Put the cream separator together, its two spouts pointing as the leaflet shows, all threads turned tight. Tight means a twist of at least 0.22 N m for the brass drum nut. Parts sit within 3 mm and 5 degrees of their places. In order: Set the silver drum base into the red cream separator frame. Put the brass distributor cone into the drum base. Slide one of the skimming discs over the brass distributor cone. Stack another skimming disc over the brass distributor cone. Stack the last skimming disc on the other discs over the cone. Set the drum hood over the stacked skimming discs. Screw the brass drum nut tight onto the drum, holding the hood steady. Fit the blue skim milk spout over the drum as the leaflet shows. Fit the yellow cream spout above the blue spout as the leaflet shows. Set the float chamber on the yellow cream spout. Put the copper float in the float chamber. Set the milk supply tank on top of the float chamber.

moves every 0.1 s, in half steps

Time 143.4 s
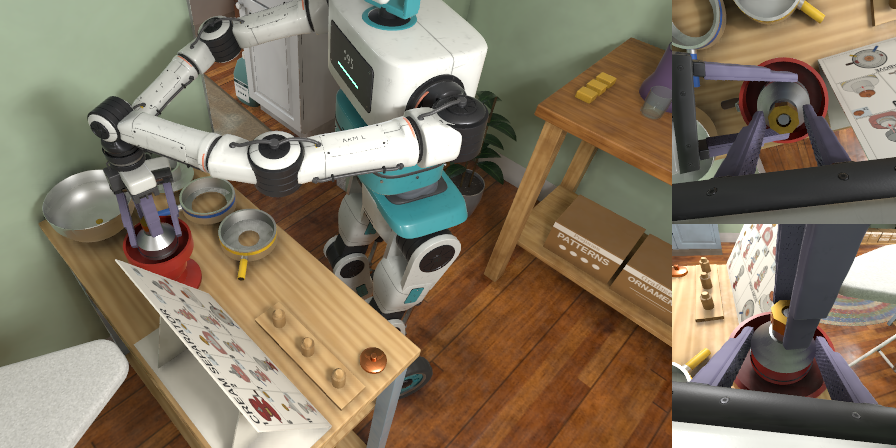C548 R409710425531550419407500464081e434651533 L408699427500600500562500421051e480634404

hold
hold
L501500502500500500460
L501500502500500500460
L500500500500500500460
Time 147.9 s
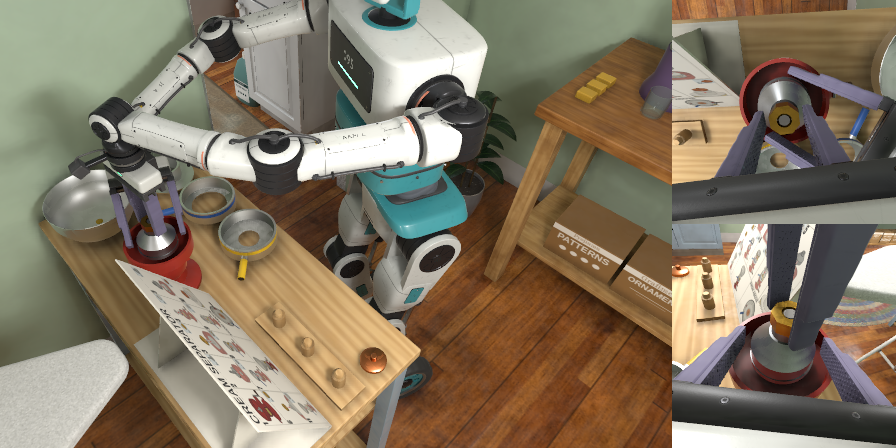C548 R408709427532550420407500464100e434650534 L408698427500600500424500565050e480632403

R484472546 L516446504500496500500e505482480
R485474550501500502500 L529458507500492500500
R491488557513494515500 L550482509500488500500
R500506560525486528500 L571506516501484498500
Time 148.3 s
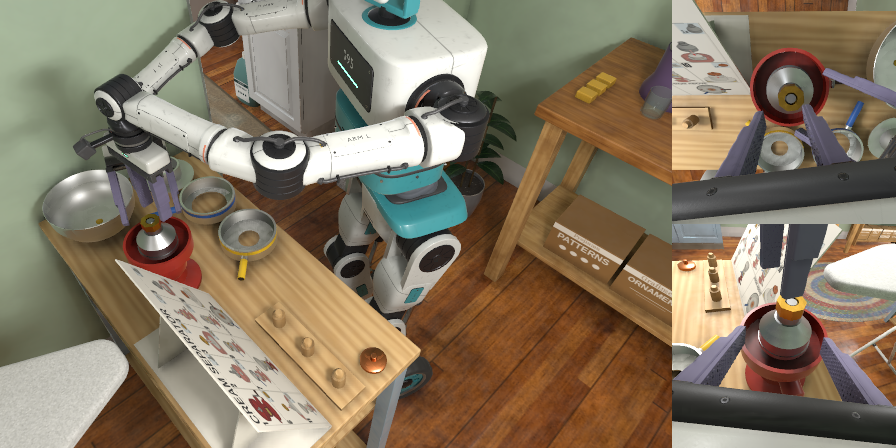C548 R405705438530555422407497462100e433645544 L415689428499600499421500561050e482629395

R508518560535480536500 L586526520501482498500
R511528563540476541500e496422514 L595540521502480499500
R512534565542474540500 L599546520501478498500
R512538567546472537500 L600546522501476498500
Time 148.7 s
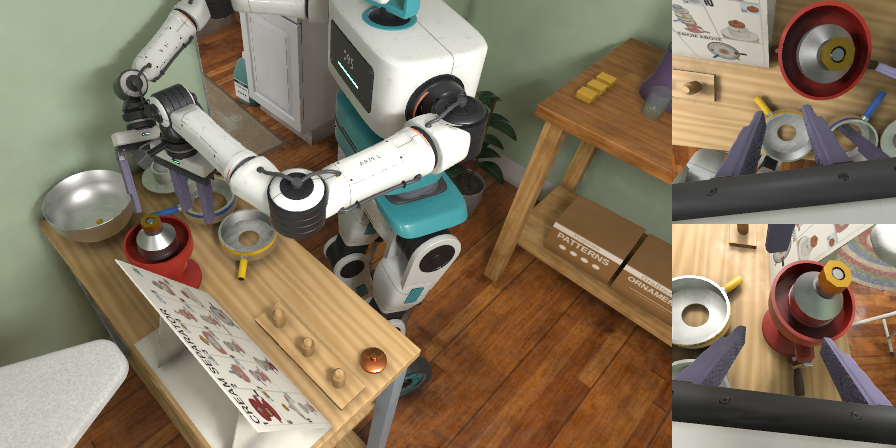C548 R408710452521582446418484444100e432629547 L435697433499600500412499548050e490636381

R512550567547470535500 L598546523501478498500
R512562567546468531500 L598548523501478498500
R511572568547468526500e497488453 L598548523501478498500
R509574562544470523500e496508449 L597546521499478498500
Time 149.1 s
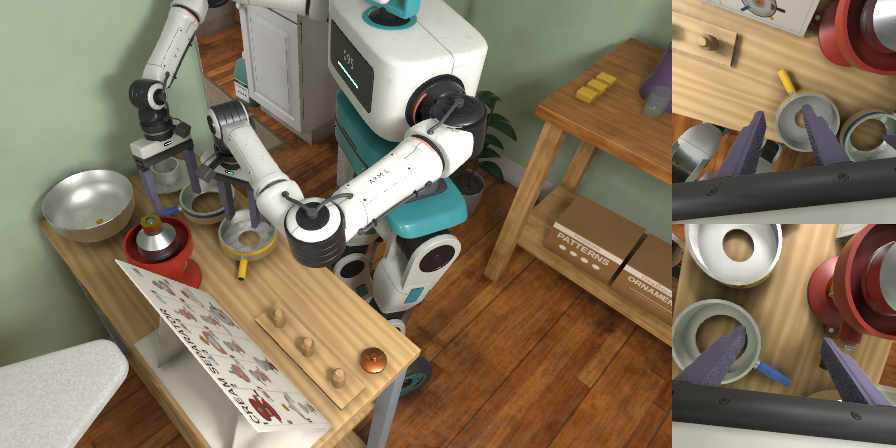C548 R410723467507598482438490422100e432621540 L457707438499600500405499532050e497642373

R508564543533478516500e498522461 L597544521501478498500
R505546526521486509500e498530478 L593542522501480498500
R501524512509494504500 L571532518499484498500
L549522511499488498500
